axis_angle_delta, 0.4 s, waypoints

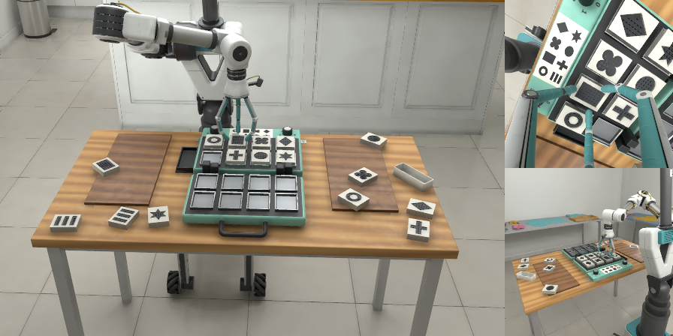R 382 111 78, 1 0 -100, 100 1 1, 58, tips 0 -35 199, 31 18 199, -31 18 199. Base. Camera 2007 233 976, -85 -4 -53, -5 100 0

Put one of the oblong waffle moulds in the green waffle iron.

position: 0.3 0.0 -1.5; rotation: 0.62 0.78 -0.08 0.5; gripper: 4.6; thumb: 0.0 0.6 -0.1; index: -0.9 -0.5 -0.1; middle: 0.8 -0.5 -0.1
base: 0.0 0.0 0.0
